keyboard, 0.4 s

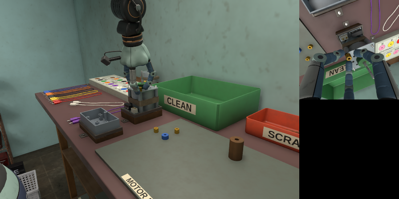R -44 178 676, 4 96 26, 21 -26 94, 26, tips 0 -21 147, 18 10 146, -18 10 146. Base. Camera 300, -1 31 95, 100 5 0

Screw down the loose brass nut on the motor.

> k2 q49 l13
